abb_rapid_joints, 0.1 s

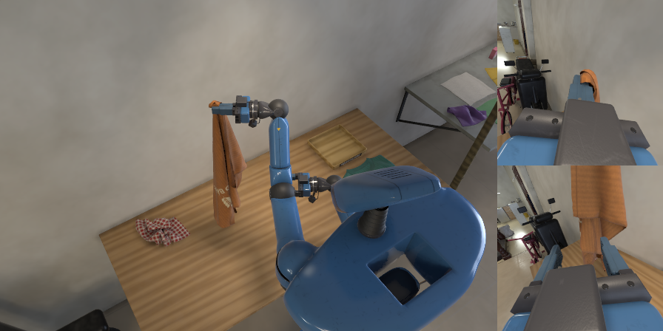R joints -1 3 132 60 -69 -38, 514 -29 1321, 57 82 -8, 82 -57 1, 70. L joints -28 76 78 -84 -87 26, 679 151 1720, 57 82 0, 82 -57 0, 2. Torso joints 837. Base. Camera -347 618 2741, 56 -32 -77, -53 -85 -3
T_ROB_R: MoveAbsJ [-0.9,2.9,132.1,60.0,-69.0,-38.3], vmax, fine, tool0;
T_ROB_R: g_MoveTo 70.0;
T_ROB_L: MoveAbsJ [-27.7,76.4,77.9,-83.5,-86.9,25.5], vmax, fine, tool0;
T_ROB_L: g_MoveTo 1.8;
Set_torso [836.8];
Set_base [0.0,0.0,0.0];

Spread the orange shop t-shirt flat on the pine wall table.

T_ROB_R: MoveAbsJ [-2.1,2.0,132.8,58.5,-67.2,-37.7], vmax, fine, tool0;
T_ROB_L: MoveAbsJ [-27.7,76.5,77.3,-84.4,-87.3,26.0], vmax, fine, tool0;
T_ROB_L: g_MoveTo 0.0;
Set_base [0.0,-0.2,0.0];
